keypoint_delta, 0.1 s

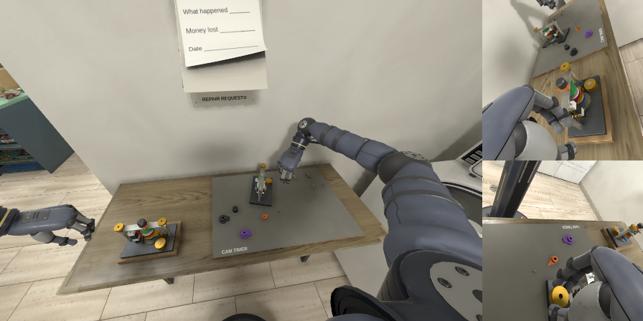R 200 500 469, 0 100 0, -65 0 -76, 20, tips 14 28 124, 24 63 126, 6 64 125, -10 43 56, -22 42 50. L -460 465 205, 6 100 3, -85 7 -53, 18, tips 15 -30 124, 24 -63 126, 6 -63 125, -10 -40 66, -21 -39 60. Base. Camera 1508, 0 65 76, 100 0 0

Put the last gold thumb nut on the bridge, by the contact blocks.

R461494495485501491515500505t502511497i499494499m500495498r500500500l500500500 L500500500496500498503499502t500500500i500500500m500499500r500500500l500500500
